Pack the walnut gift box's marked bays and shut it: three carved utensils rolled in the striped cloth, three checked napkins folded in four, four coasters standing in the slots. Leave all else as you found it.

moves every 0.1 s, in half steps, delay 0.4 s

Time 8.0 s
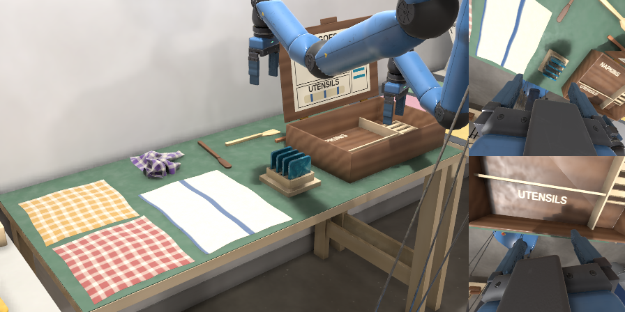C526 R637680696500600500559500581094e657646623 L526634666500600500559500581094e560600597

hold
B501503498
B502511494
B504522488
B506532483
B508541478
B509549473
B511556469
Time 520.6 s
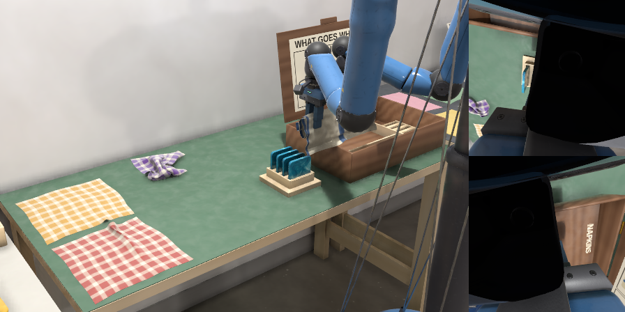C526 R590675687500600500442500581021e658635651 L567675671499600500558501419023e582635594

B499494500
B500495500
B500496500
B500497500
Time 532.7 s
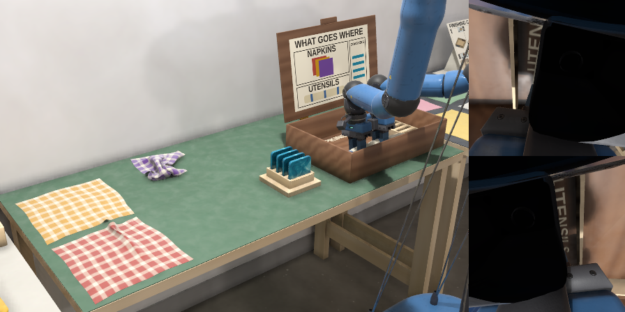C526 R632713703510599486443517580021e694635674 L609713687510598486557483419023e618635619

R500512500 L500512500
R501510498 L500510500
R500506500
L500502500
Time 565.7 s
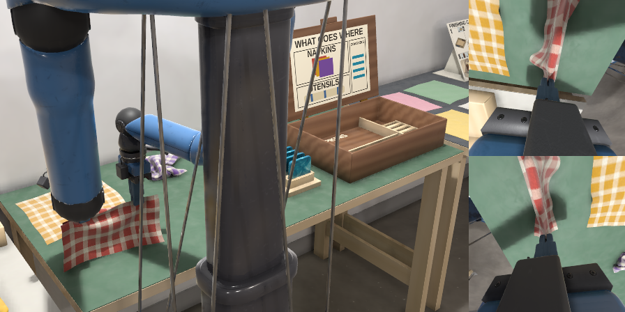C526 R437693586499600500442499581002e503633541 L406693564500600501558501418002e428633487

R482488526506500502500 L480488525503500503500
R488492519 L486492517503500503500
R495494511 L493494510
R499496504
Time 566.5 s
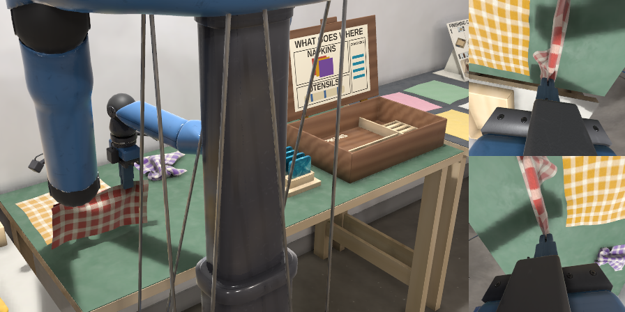C526 R429687597496600505442494581002e496630547 L398687575496600506557507418002e424631495

hold
hold
hold
hold
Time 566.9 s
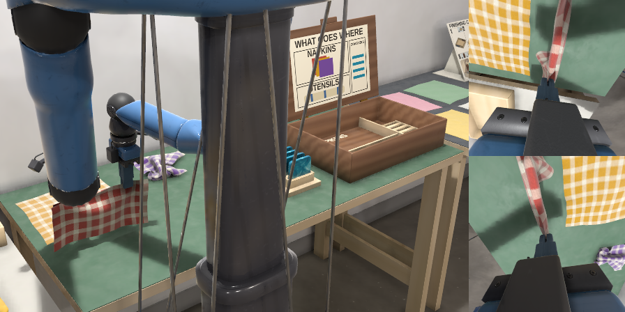C526 R429687597496600505442493581002e496630547 L398687575496600506557507418002e424630495

hold
hold
hold
hold
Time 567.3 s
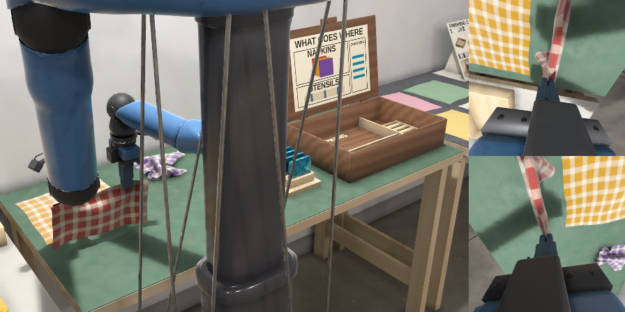C526 R429687597496600505442493581002e496630547 L398687575496600506557507418002e424630495

hold
hold
hold
hold
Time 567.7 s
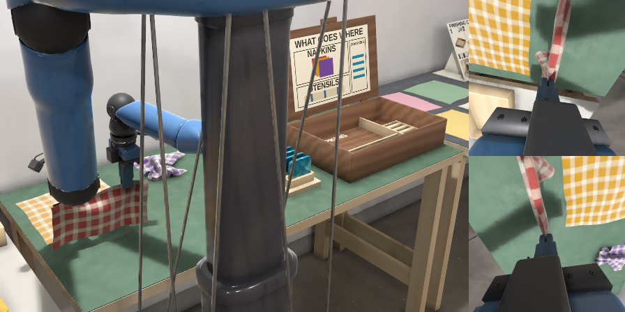C526 R429687597496600505442493581002e496630547 L398687575496600506557507418002e424630495

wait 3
R502504501502500501500 L501502498
R503510499 L501508496501500503500
R506516495503500503500 L504516495503500503500
R507522492505500504500 L505522491505500504500
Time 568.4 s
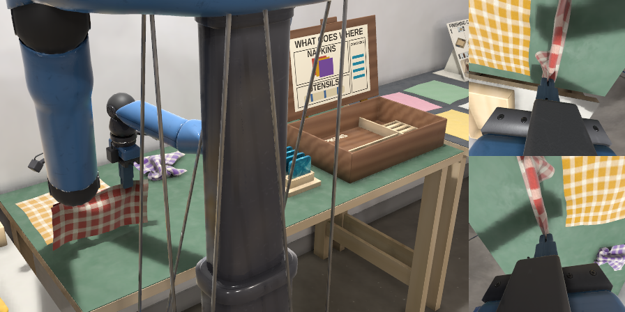C526 R429687597496600505442493581002e496630547 L398687575496600506557507418002e424630495

R510524486507500504500 L509524486506500506500
R514522483508500507500 L512522483508498507500
R517520480510500507500 L515520478510498507500
R518518476512502508500 L516518476512500510500
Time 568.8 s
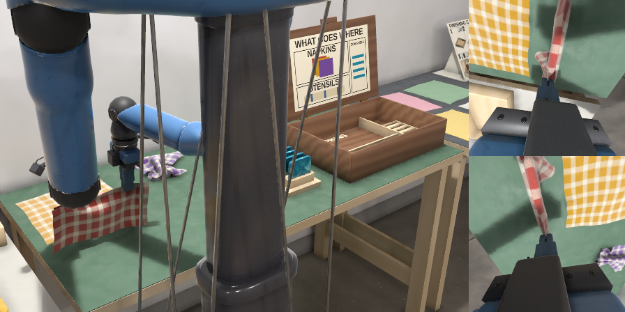C526 R429690596495600507442491581002e497631546 L398690574495600507557509418002e425631494

R518518474512500508500 L516518474512500510500
R518520476512500508500 L516518476512500508500
R517522478512500508500 L515520478512500508500
R517522478512500508500 L515522478510500509500
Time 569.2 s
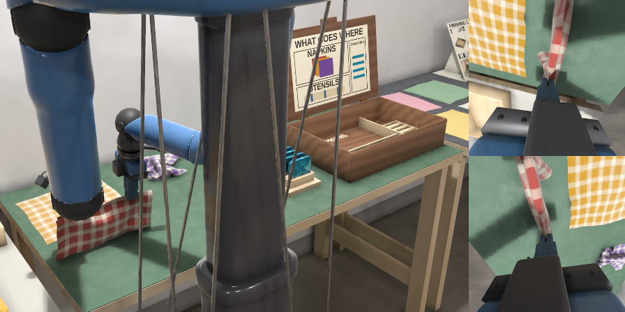C526 R432694593490599513443483580002e503633541 L401694570490599514557517420002e428633486

R517522478512500508500 L515522478510500509500
R517522478512500508500 L515522478512500508500
R517522478512500510500 L515522478512500508500
R517522478512500510500 L515522478512500510500
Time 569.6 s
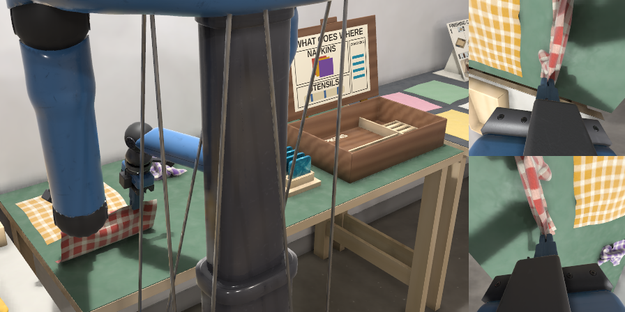C526 R436699587484596522444473578002e512636534 L404699565484596522556527422002e432636476

R517522478512500508500 L515522478512500510500
R515522478512500508500 L515522478512500508500
R517524480512500508500 L515522478512500508500
R517524480512500510500 L515524478514500510500
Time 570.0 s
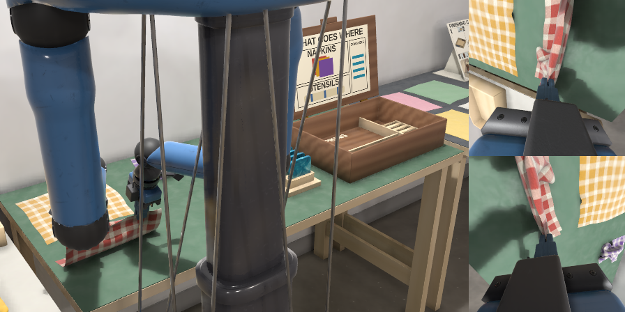C526 R439704583478593530446463576002e521636529 L408703560478593530554537424002e434636466

R515522479514500510500 L515524478514500510500
R517522478514500509500 L515522478512500508500
R517522478514500509500 L515522479512500508500
R515524479514500510500 L515524479514500510500
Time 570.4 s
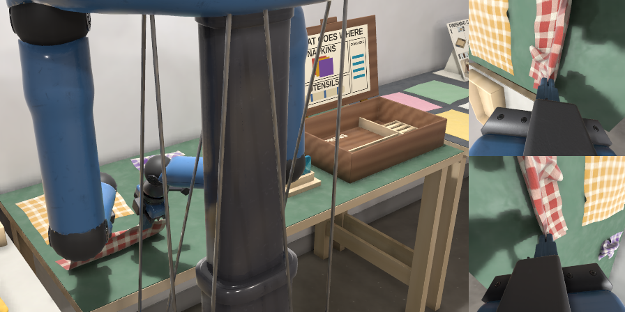C526 R442708578472588538449453572002e528636525 L411708556472588539551548428002e435636457

R515522478512500510500 L515522478514500510500
R517520478512500510500 L515520478514500509500
R517520480512500508500 L515518479512500508500
R514516483510500507500 L512516483510500507500
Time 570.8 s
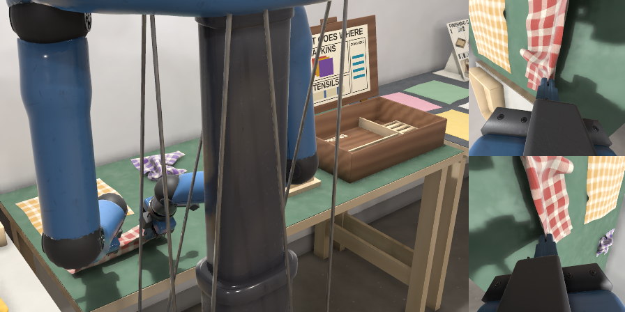C526 R445713574467581547453442566002e535635524 L414713551466582547547558433002e434635451

R510510488507500504500 L509512486506500506500
R506508494505500504500 L507506492
R503504497 L503502497502500501500
hold
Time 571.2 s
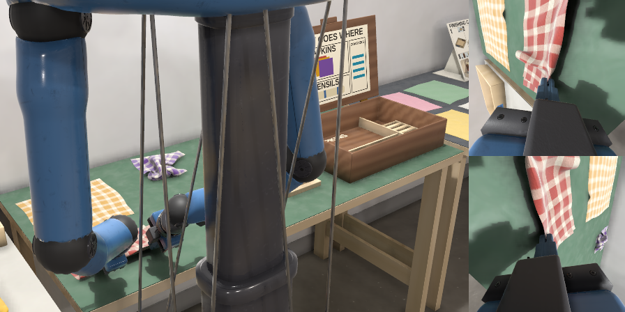C526 R449718569461574554457433561002e539634525 L417717547461574554543567440002e432634446

L498500499
hold
hold
R502498501500500500516 L501500498500500500516
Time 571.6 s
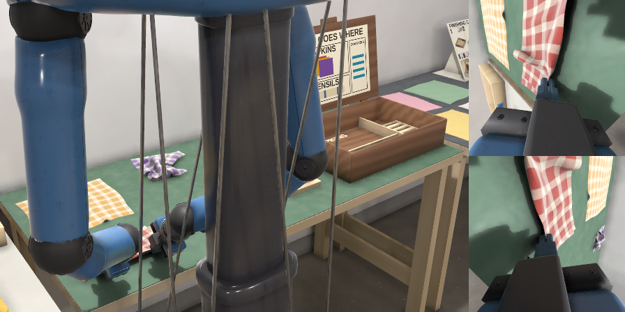C526 R449719568459572557459430559002e541634526 L418719545460572557542569441002e431634445

R503498499 L501498498
R503498497 L501496498
R503496497 L503496497
R504496495 L506498495
R504498493 L506498494
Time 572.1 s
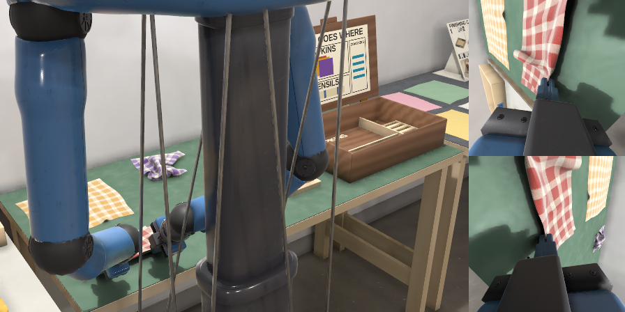C526 R450719568459572556459430559002e541634525 L418719545460572557542569441002e431634445

R505498491 L507498490
R507496490 L508498488
R508494488 L505494489
R508490488499500497503 L506492494
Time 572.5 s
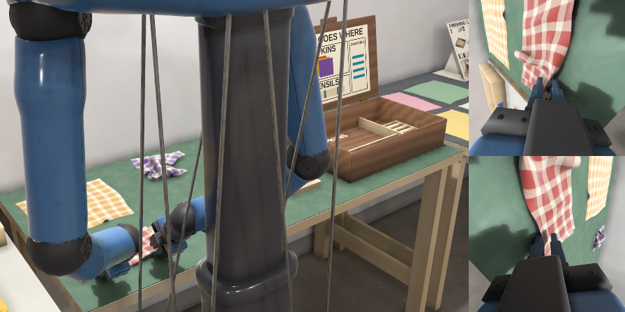C526 R450718567459572556459430559018e542634526 L419718545460572557542570442018e430634444

R508480488494502498500 L509486492498500499500
R509474490489506496506 L508482488494500498503
R503470499481510492500 L503478490492500493500
R496466507476512490507 L499476497486500490506
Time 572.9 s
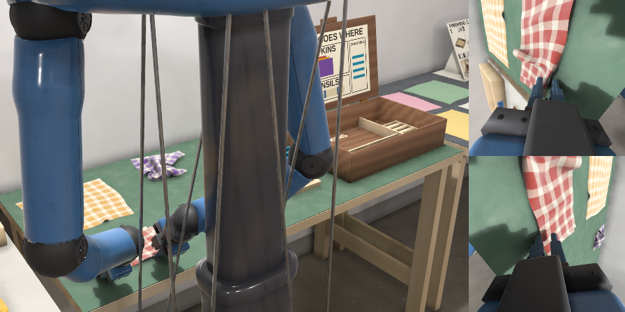C526 R452717565459572557459430559018e544633526 L420717542460572557542570441018e429633443

R491464510471512491500 L497476503485500489500
R490466512471512491504 L494476506485500489503
R490470512475514492500 L493476508485500489500
R490474514477518493500 L493476508485500489500
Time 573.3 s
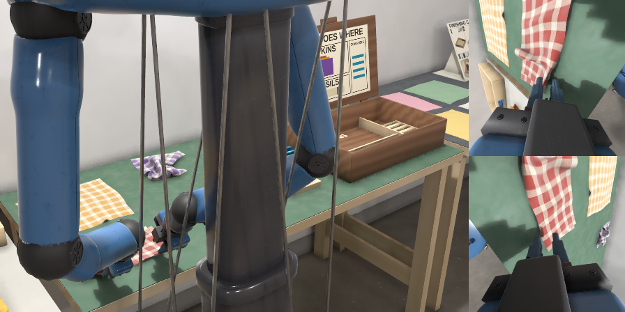C526 R454712563464578552459437566024e547633526 L422714540462575554543566439021e428632440

R489482515481522494500 L493476508485500489500
R486488517485526495505 L491478508483500488505
R485492516485526495500 L488482513483500488500
R486490517485526495503 L486486517485500489500
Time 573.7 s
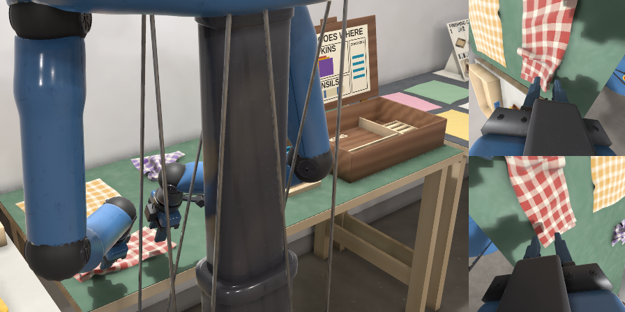C526 R452705565474589537463455581031e542634522 L421708541468584544549555432027e432633440

R486490517485528495500 L483490520485500489500
R486492517485528495500 L481494521485500489505
R487492515487526496500 L481494521485500489500
R485490514486526498505 L481494521485498489500
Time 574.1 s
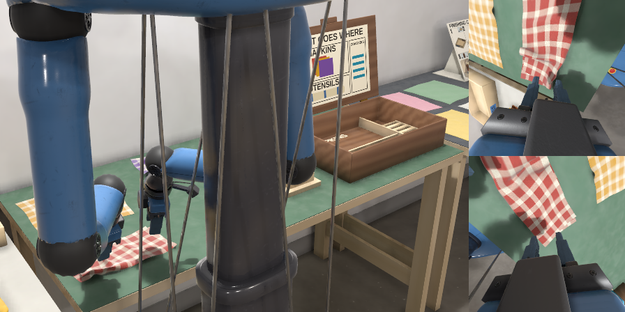C526 R449702569483594528478468592036e533635524 L419704543476591533553541425032e435634446

R485490516484528497500 L483494522485498489500
R485490516485528495503 L483494522483500488505
R485490516485526495500 L480492523483500488500
R485490514485526495500 L480492523485500489500
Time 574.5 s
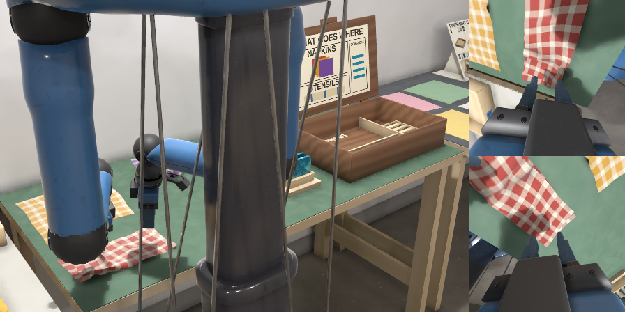C526 R446700572491598520497480598039e523636527 L415702548485596523555527421037e435636456

R488490513487524496500 L483494520486500491500
R488492511488520498503 L486494517488500492500
R494494506492514500500 L493496510492500493500
R496496505496508499500 L494496505495500496503
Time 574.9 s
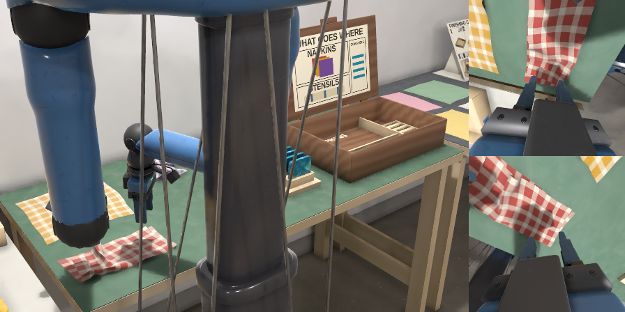C526 R442698576497599509517491598047e514636532 L411701553493599510558512419042e433636470

hold
R498498499500502500500
hold
L500500500500500500503
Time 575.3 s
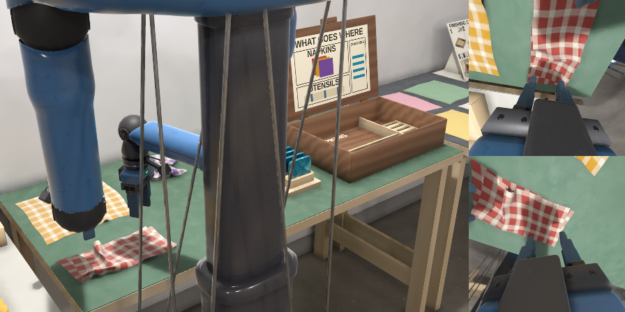C526 R440696578499600501532499595050e509635536 L408700557500600501558501418042e430635479

L499500502500500500503
hold
hold
hold
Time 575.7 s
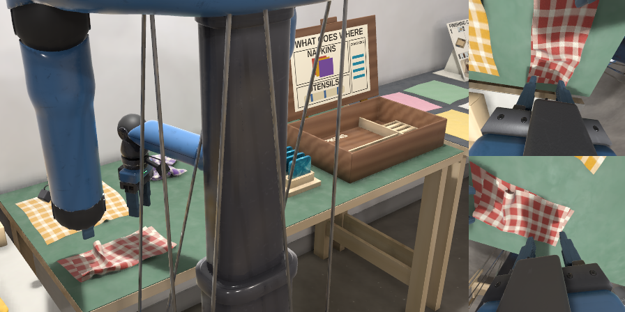C526 R440696579500600500534500594050e508635537 L407699557500600500558500418042e430635480

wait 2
R502504501500502500500 L500502500500500500497
R502508501500504500500 L499508502500500500495
R500516500500508500500 L497516503
R499524502500512500500 L496522505
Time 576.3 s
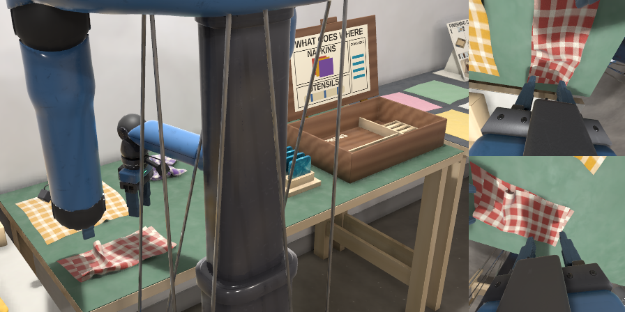C526 R439696579500600500534500594050e508635537 L407699557500600500558500418045e430635481

R501530503500516500500 L494526505500500500494
R501532504500518500500 L494528506500500500494
R501534504500518500500 L494530506500500500496
R501534503500518500500 L494532506500500500495
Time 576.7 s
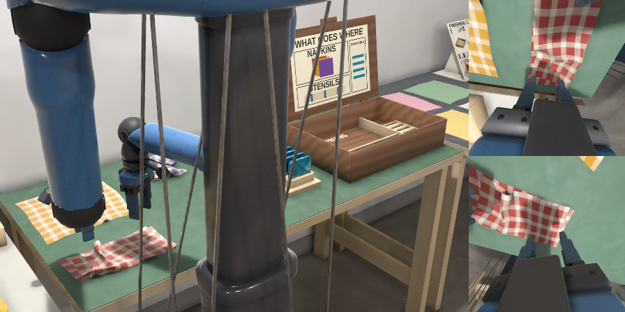C526 R440699579500600500538500592050e508635537 L407702558500600500558500418040e429635481

R501534503500520500500 L494532506
R499534502500520500500 L494530505
R499534502500518500500 L495530503
R501536503500516500500 L497532503
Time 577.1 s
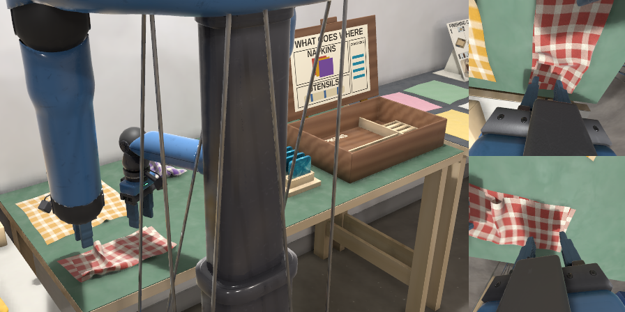C526 R440706580500600500550500586050e507634537 L406709559500600500558500418029e428634484

R501538503499514502500 L499530502
R500536500501510503500 L501524498
R500526500502506501500 L500516500
R500516500 L500510500
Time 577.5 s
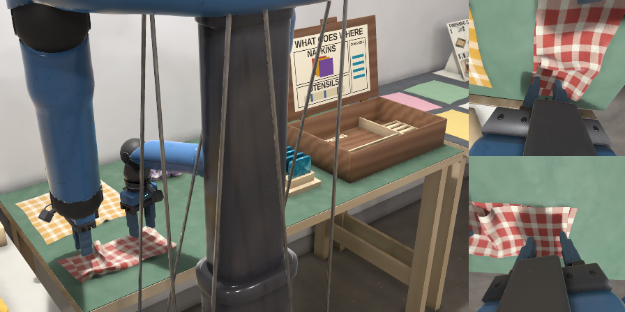C526 R440714580500600500562500578050e505634539 L404716560500600500558499418029e427633487

R500506500500502500500 L498504499
L497500497500498500500
L494498494500496500500
L492500491500496500500
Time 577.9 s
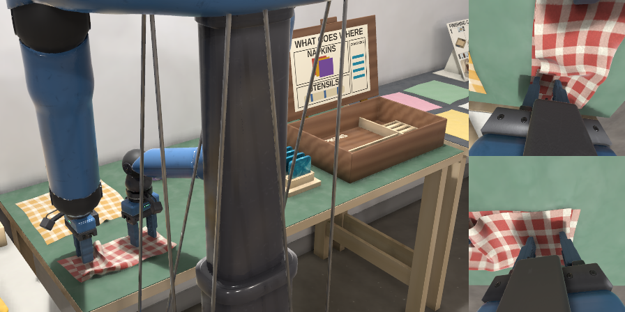C526 R440721580500600500567500574050e503633540 L404721560500600500558500418029e427633489

L490500491500494500500
L488498492500494500500
L488498492500494500500
L488500492500494500500
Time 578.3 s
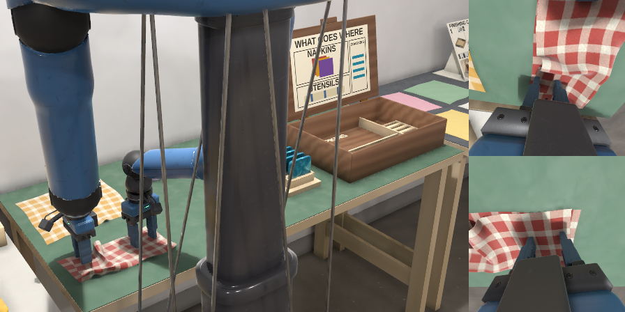C526 R440721580500600500568500573050e503633540 L403721559500600500559500420029e426633489

L488500492499494502500
L490500493499494502500
L494500494500496500500
hold
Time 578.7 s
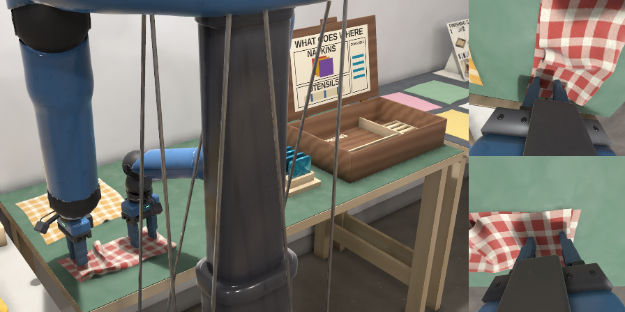C526 R440721580500600500568500573050e503633540 L401721558500600500563500422029e426633488

L499500497
hold
hold
hold
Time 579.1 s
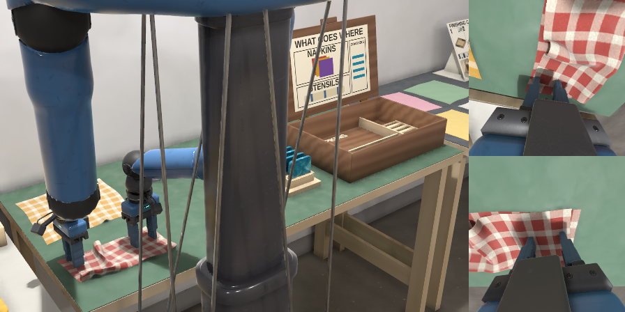C526 R440721580500600500568500573050e503633540 L399721556500600500566500425029e426633487

L502498501
L503496503
L505494504500504500500
L506492506500506500500
R500500500 L512494508500506500500
L515496511500508500500
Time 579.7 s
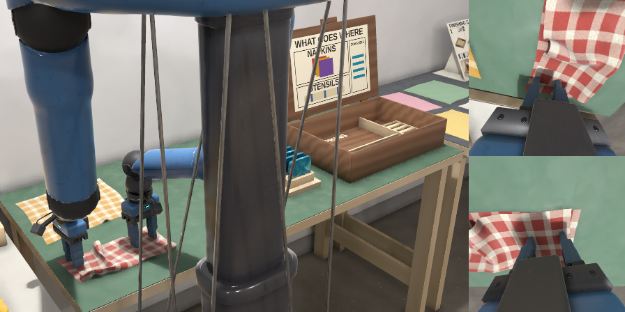C526 R440721580500600500568500573050e503633540 L399721556500600500566500425029e426633487

L515498511500510500500
R500502500 L515500511500508500500
L510506507500506500500
L507510504
